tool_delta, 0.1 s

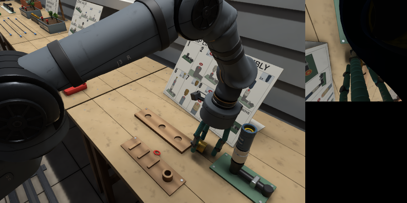R 165 531 469, -12 99 8, -14 7 -99, 64. Base. Camera 557, -1 59 81, 100 2 0

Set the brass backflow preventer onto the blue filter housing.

R500500502500500500500 B500500500
